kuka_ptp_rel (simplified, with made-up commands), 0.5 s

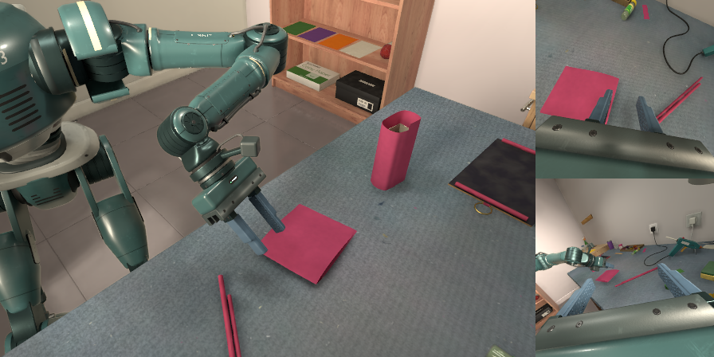R joints 18 14 -8 133 -113 67 -14, 420 -39 223, 45 89 -7, 88 -46 -10, 110. L joints 77 73 -82 129 -141 86 87, 470 356 98, 61 35 -71, 49 -87 0, 43. Torso joints 252. Camera 829 185 567, -68 33 -66, 46 89 -3

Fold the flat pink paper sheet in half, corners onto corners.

L: PTP_REL {A1 0.84, A2 -0.66, A3 1.05, A4 1.30, A5 1.12, A6 2.24, A7 0.37}
L: GRIP(60.1)
